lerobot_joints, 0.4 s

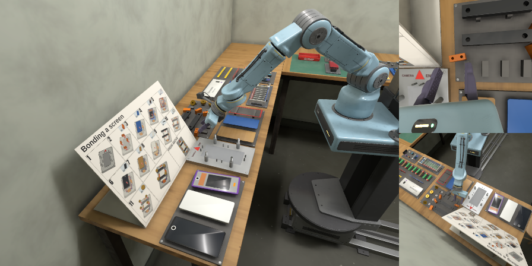R joints -30 53 -15 90 -76 6 -82, 721 193 53, 64 -3 -77, -4 -100 0, 46. Torso joints 530. Base. Camera 582 1012 619, 15 -79 -60, -99 -17 -3
{"j1.pos": -29.6, "j2.pos": 53.3, "j3.pos": -14.9, "j4.pos": 90.0, "j5.pos": -75.8, "j6.pos": 6.1, "j7.pos": -82.1, "grip.pos": 64, "t1.pos": 529.7, "forward.pos": 0.0, "left.pos": 0.0, "turn_left.pos": 0.0}

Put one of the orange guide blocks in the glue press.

{"j1.pos": -29.8, "j2.pos": 54.0, "j3.pos": -15.8, "j4.pos": 89.5, "j5.pos": -75.7, "j6.pos": 5.1, "j7.pos": -81.1, "grip.pos": 64, "t1.pos": 529.6, "forward.pos": 0.0, "left.pos": 0.0, "turn_left.pos": 0.0}
